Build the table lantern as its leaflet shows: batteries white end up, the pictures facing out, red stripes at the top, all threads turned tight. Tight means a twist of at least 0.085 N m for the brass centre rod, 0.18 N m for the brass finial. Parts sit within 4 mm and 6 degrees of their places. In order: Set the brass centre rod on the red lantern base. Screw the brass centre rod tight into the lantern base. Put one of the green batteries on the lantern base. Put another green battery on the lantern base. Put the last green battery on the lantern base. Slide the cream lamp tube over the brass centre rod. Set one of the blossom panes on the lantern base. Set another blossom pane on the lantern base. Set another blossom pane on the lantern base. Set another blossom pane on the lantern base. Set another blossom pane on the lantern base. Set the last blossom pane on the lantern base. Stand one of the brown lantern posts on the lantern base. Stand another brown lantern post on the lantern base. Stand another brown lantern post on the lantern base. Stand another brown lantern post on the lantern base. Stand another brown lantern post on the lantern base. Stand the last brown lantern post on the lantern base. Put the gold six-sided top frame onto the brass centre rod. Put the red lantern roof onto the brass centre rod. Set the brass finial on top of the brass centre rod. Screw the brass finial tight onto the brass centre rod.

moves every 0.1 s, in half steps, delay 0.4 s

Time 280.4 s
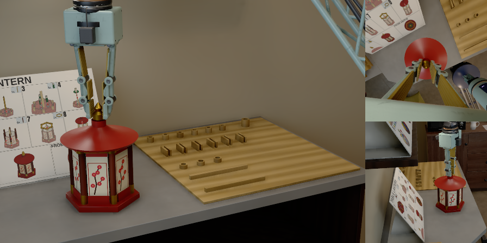C518 R448604603500600500595500468028e540484538

R500500500501586502500
R500500500501586502500
R500500500500584500500
R500500500500586500500
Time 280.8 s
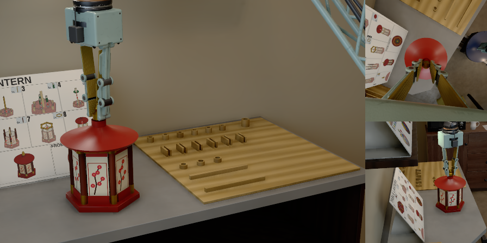C518 R448604603500600500558500418028e539484538

R500500500500586500500
R500500500500582500500
R500500500500554500500
hold
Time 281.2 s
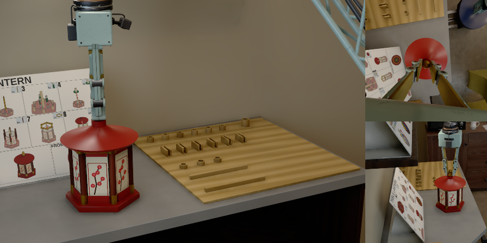C518 R448604603500600500499500400028e540484539

hold
R500500500500500500500
hold
R500500500500500500510
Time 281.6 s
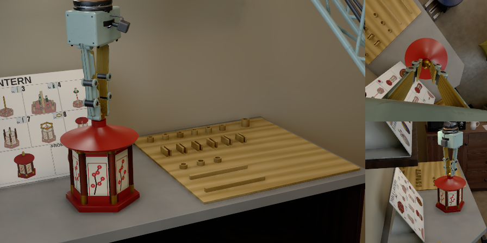C518 R448604603500600500460500408028e540484538

hold
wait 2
R500500500500496500500
R500500500500470500500
R500500500500436500500
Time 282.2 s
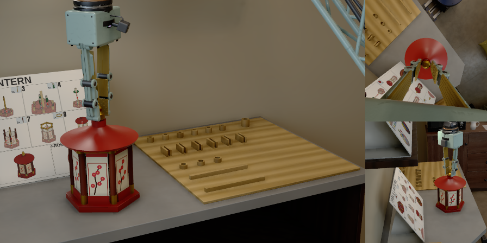C518 R448604603500600500460500408038e540484538

R500500500500418500500
R500500500500414500500
R500500500500414500500
R500500500500414500500
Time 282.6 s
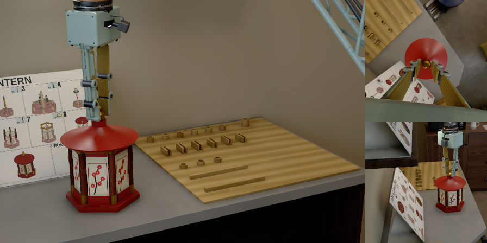C518 R448604603500600500474500403038e540484538

R500500500500414500500
R500500500500414500500
R500500500500414500500
R500500500500414500500
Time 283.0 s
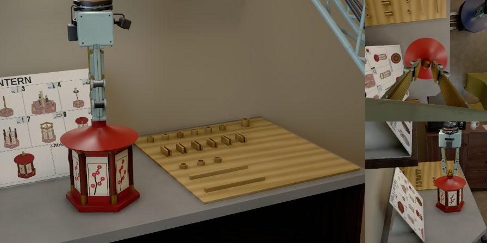C518 R448604603500600500535500406038e540484538

R500500500500414500500
R500500500500416500500
R500500500502416499500
R500500500502414499500
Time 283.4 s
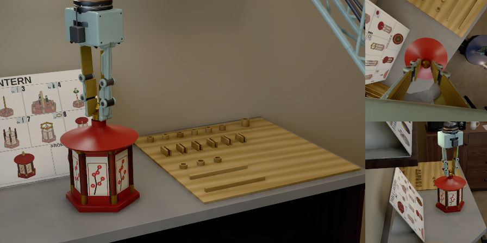C518 R448604603500600500584500445038e540484539

R500500500500414500500
R500500500500414500500
R500502500500416500500
R500500500500414500500
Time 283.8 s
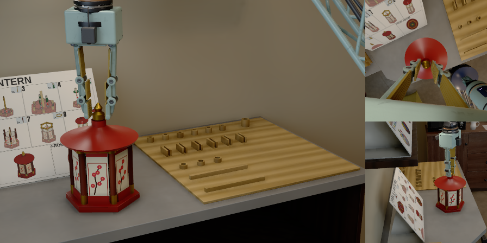C518 R448604603500600500600500496038e540484538

R501500502500414500500
R500500500500414500500
R499500498502416499500
R500500500502416499500
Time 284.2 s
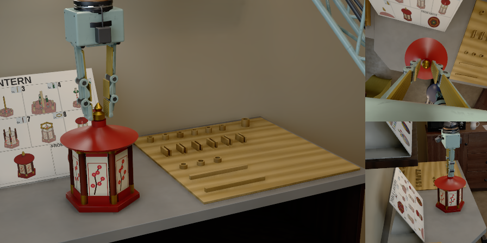C518 R448605603500600500578500562038e540484538

R500500500500414500500
R501500502500414500500
R500500500500414500500
R499500498500414500500
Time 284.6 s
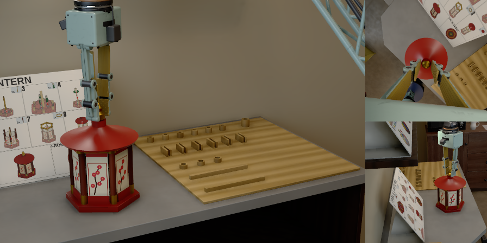C518 R448605603500600500527500596038e540484538

R500500500500416500500
R500500500502416499500
R500500500502414499500
R500500500500414500500
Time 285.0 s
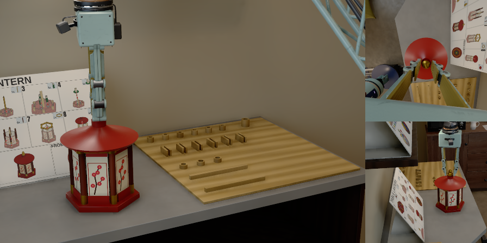C518 R448604603499600500465500594038e540484538

R500500500500414500500
R500500500500416500500
R500500500500416500500
R501500502500414500500
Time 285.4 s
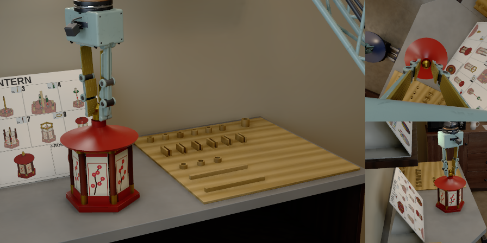C518 R448605603500600500417500556038e540484538

R500500500500414500500
R499500498502414499500
R500500500502414499500
R500500500500430500500
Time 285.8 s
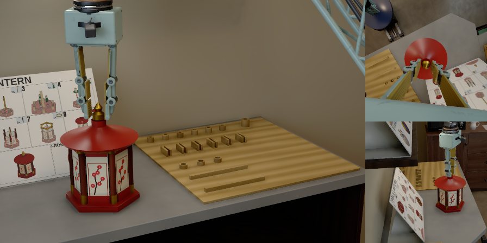C518 R448605604500600500400500497038e540484539

R501500502500464500500
hold
hold
hold
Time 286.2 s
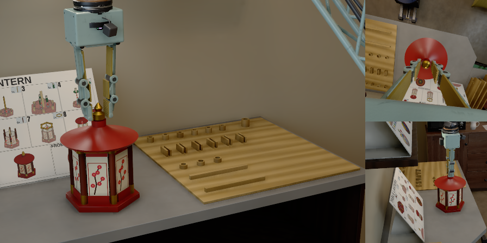C518 R448604603500600501421500439038e540484538

R500500500500500500462
hold
hold
hold
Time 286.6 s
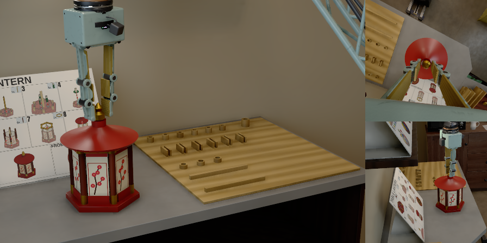C518 R448604604500600501426500432039e540484538

hold
hold
R500500500500516500500
R500500500500548500500
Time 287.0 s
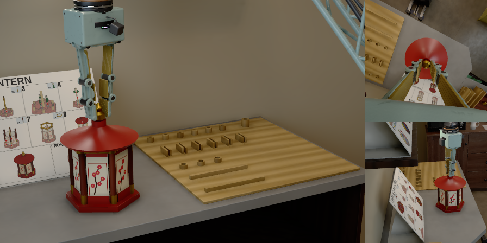C518 R448604603500600501427500432029e540484538

R500500500500576500500
R500500500498586501500
R500500500498586501500
R500500500498586501500
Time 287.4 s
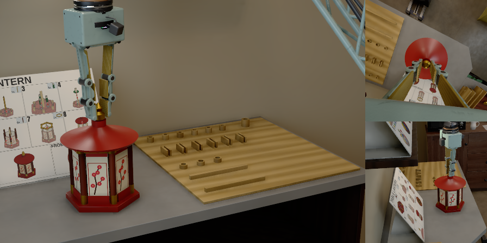C518 R448604603500600501421500438028e540484538

R499500498500586500500
R500500500501586502500
R500500500501584502500
R500500500501584502500
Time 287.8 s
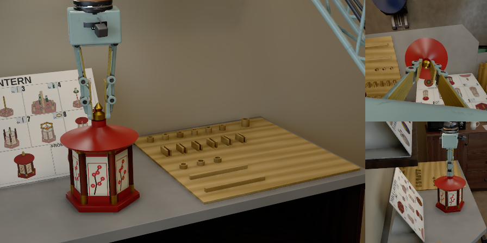C518 R448604604500600500400500495028e539484539

R500500500500586500500
R500500500498586501500
R500500500499586503500
R500500500501586502500
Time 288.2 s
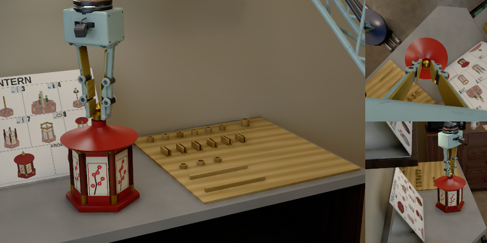C518 R448604603500600500416500554028e540484538

R500500500500586500500
R498500501500586500500
R500500500500584500500
R500500500500586500500
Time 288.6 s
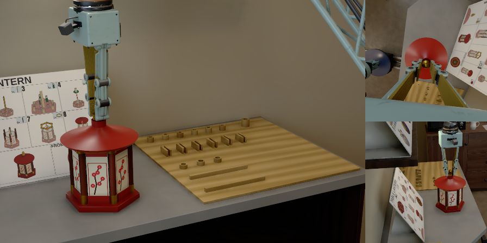C518 R448605603500600500464500593028e540484538

R500500500500586500500
R500500500500586500500
R500500500500584500500
R500500500500584500500
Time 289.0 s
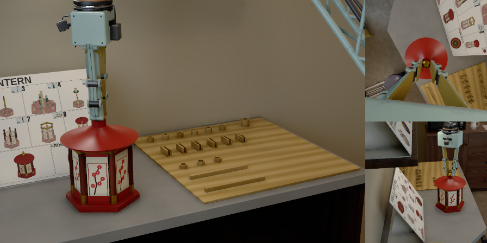C518 R448605603500600500525500597028e540484538

R500500500500586500500
R500500500500586500500
R500500500500586500500
R500500500500586500500
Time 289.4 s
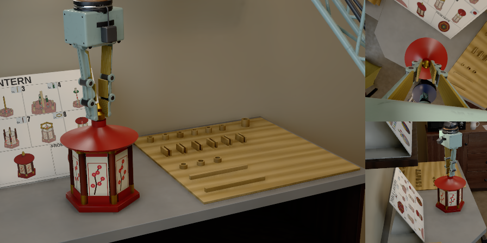C518 R448605603500600500577500564028e540484539

R500500500500586500500
R500500500500584500500
R500500500500584500500
R500500500500586500500
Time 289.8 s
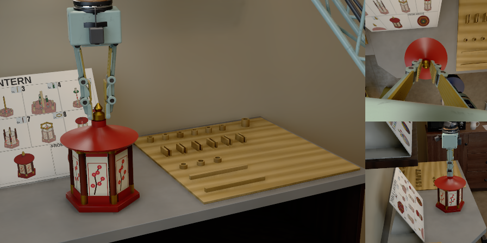C518 R448605603500600500599500514028e540484539

R500500500500586500500
R500500500500586500500
R500500500501586502500
R500500500501586502500
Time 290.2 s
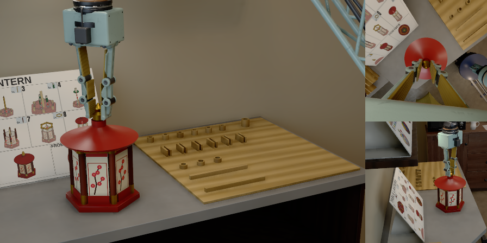C518 R448605603500600500585500447028e539484539

R500500500500586500500
R500500500500586500500
R500500500500586500500
R500500500500580500500
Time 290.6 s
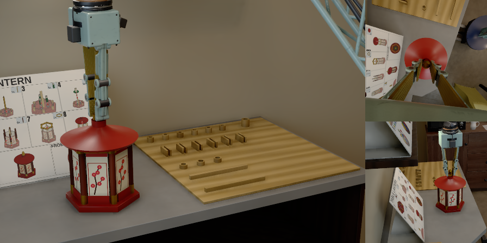C518 R448605603500600500537500407028e540484538

R500500500500554500500
hold
hold
hold
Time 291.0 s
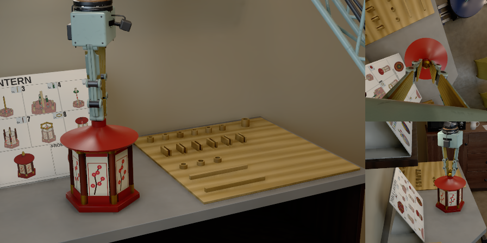C518 R448605603500600500476500403028e539484539

R500500500500500500510
hold
hold
hold
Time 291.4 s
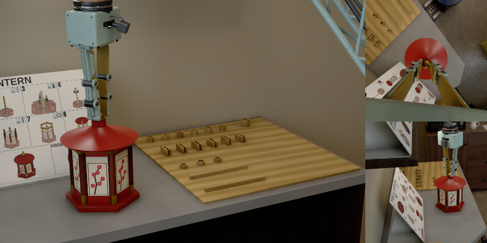C518 R448605603500600500460500408028e540484539

R500500500500484500500
R500500500500452500500
R500500500500424500500
R500500500500414500500
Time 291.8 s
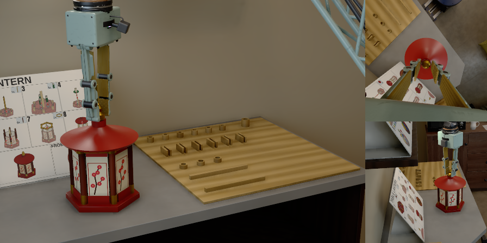C518 R448605603500600500460500408039e540484539

R500500500500414500500
R500500500500414500500
R500500500500414500500
R500500500500414500500
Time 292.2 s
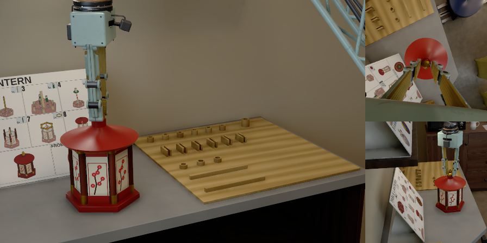C518 R448605603500600500505500400039e540484539

R500500500500416500500
R500500500500416500500
R500500500500414500500
R500500500500414500500
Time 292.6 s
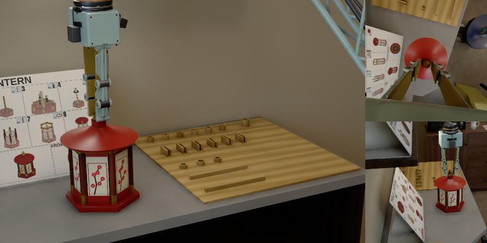C518 R448605603500600500563500422039e540484539

R500500500502414499500
R500500500502416499500
R500500500500416500500
R500500500500414500500
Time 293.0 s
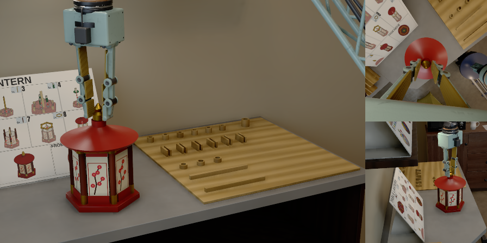C518 R448605603500600500597500474039e540484539

R500500500500414500500
R500500500500414500500
R501500502500416500500
R500500500500416500500
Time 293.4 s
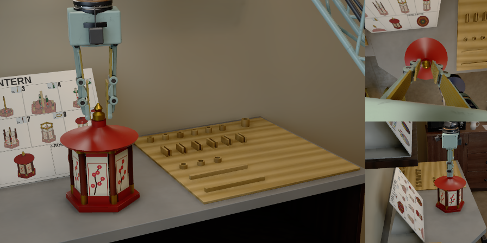C518 R448605604500600500594500535039e540484538

R499500498502414499500
R500500500502414499500
R500500500500414500500
R501500502500416500500
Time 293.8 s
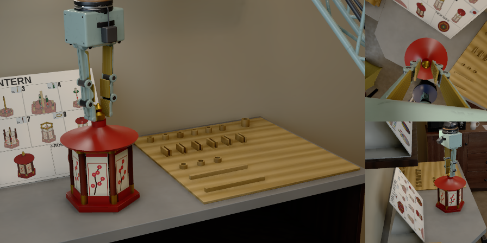C518 R448605603499600500555500583039e540484539

R500500500500416500500
R500500500500414500500
R500500500500414500500
R500502500502414499500
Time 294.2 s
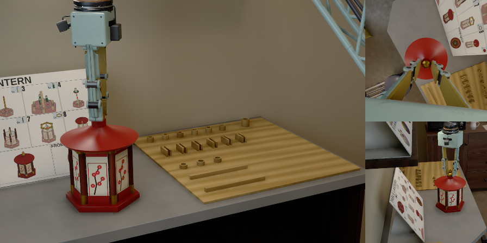C518 R448605604500600500496500600039e540484538

R500500500502414499500
R500500500500414500500
R500500500500416500500
R500500500500416500500
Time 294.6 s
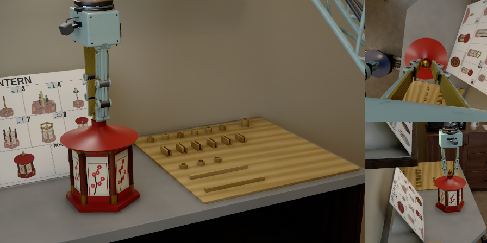C518 R448605604500600500438500579039e540484538

R499500498500414500500
R500500500500414500500
R500500500500414500500
R500500500502414499500
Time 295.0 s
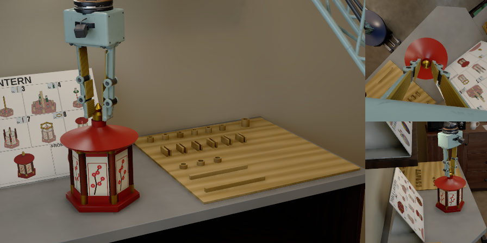C518 R448605603500600500404500528039e540484538

R500500500502416499500
R500500500500418500500
R501500502500446500500
R500500500500478500500
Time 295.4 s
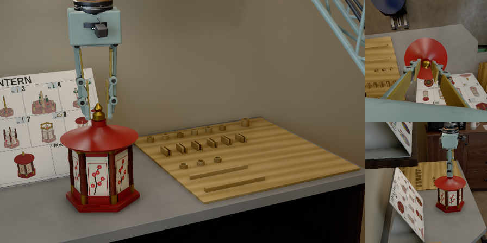C518 R448605603500600500406500466039e540484538

hold
hold
R500500500500502500461
hold
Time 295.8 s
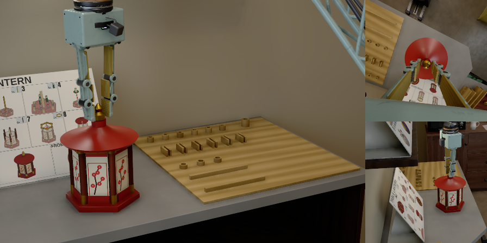C518 R448605603500600500427500432039e540484538

hold
hold
R500500500
hold
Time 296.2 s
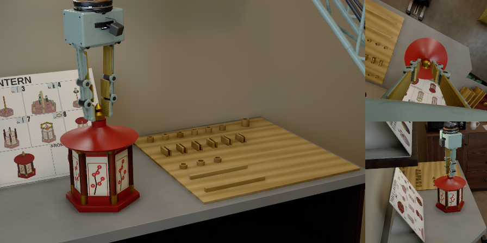C518 R448605603500600500427500432036e540484538

R500500500500504500500
R500500500500532500500
R500500500500564500500
R500500500500582500500
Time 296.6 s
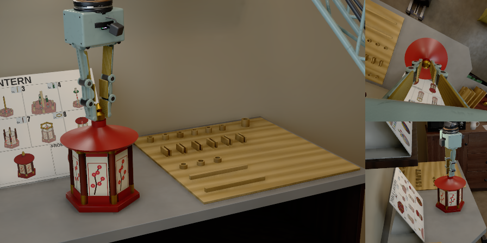C518 R448605603500600500427500432028e540484538

R500500500500586500500
R500500500498586501500
R500500500498586501500
R500500500500586500500
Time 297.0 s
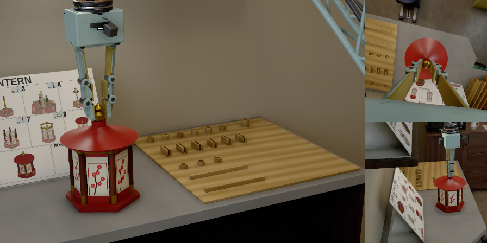C518 R448605603500600501410500457028e540484538

R500500500500584500500
R500500500500586500500
R500500500500586500500
R500500500500586500500
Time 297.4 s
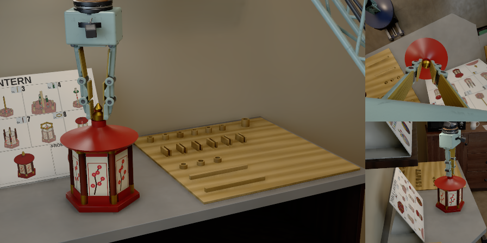C518 R448605603500600500404500526028e539484539

R500500500501584502500
R500500500501586502500
R500500500500586500500
R500500500500586500500
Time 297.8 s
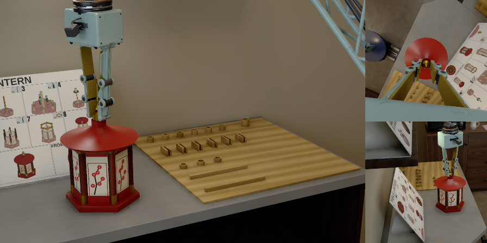C518 R448605603500600500437500578028e539484539

R500500500500584500500
R500500500500586500500
R500500500500586500500
R500500500500586500500
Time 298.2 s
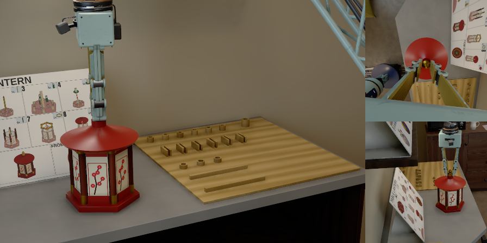C518 R448605603500600500495500600028e540484539

R500500500500586500500
R500500500500586500500
R500500500501584502500
R500500500500586500500
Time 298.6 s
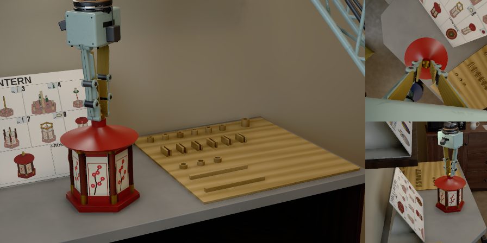C518 R448605603500600500554500584028e540484538

R500500500500586500500
R500500500500586500500
R500500500501586502500
R500500500500586500500
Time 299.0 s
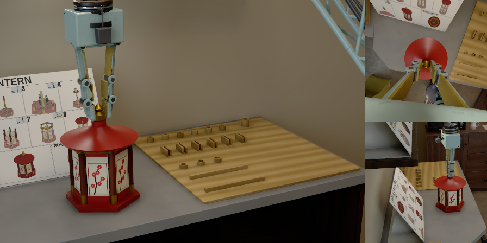C518 R448605603500600500590500544028e540484538

R500500500500586500500
R500500500501584502500
R500500500501584502500
R500500500501586502500
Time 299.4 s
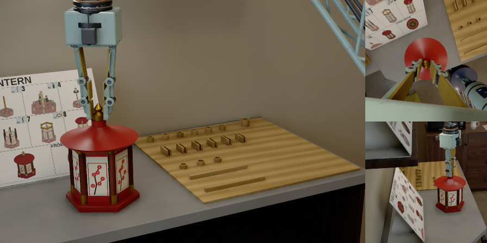C518 R448605603500600500597500475028e539484538

R500500500501586502500
R500500500501586502500
R500500500500586500500
R500500500500586500500
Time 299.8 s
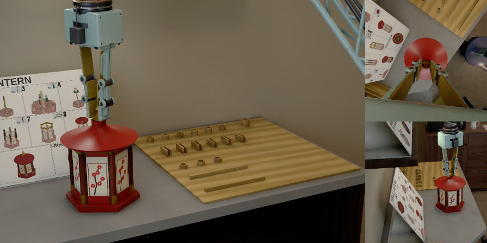C518 R448605603500600500564500423028e539484538

R500500500501586502500
R500500500501586502500
R500500500500570500500
R500500500500536500500
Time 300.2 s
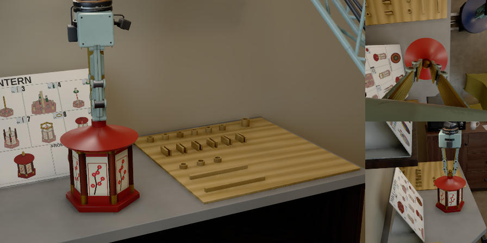C518 R448605603500600500506500400028e539484539

R500500500500510500500
hold
hold
R500500500500500500510
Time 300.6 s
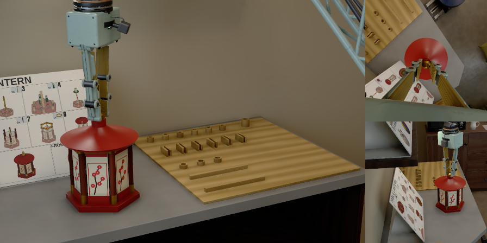C518 R448605603500600500460500408028e540484538

hold
hold
hold
R500500500500484500500
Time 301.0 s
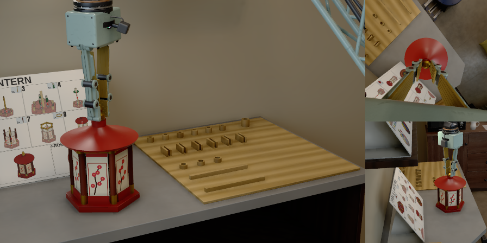C518 R448605603500600500460500408028e540484538

R500500500500452500500
R500500500500426500500
R500500500500418500500
R500500500500416500500
